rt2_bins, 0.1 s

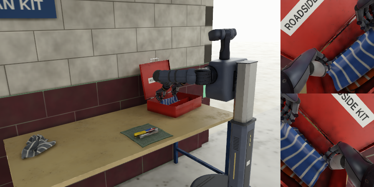R 672 -174 94, 9 3 -100, 95 29 10, 0, tips 16 52 120, 24 55 125, 4 53 123, -13 51 122, -28 53 109. L 653 29 95, 10 -1 -99, -99 10 -10, 0, tips 17 -46 122, 21 -58 126, 4 -51 123, -12 -50 121, -28 -52 110. Base. Camera -806 1456 697, 75 -61 -25, -64 -77 -4

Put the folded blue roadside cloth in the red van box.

0 131 129 124 128 128 128 255 128 128 128 128 128 128 128 128 128 128 128 128 128 128 128 132 129 124 128 128 128 255 128 128 128 128 128 128 128 128 128 128 128 128 128 128 128 128 128 128
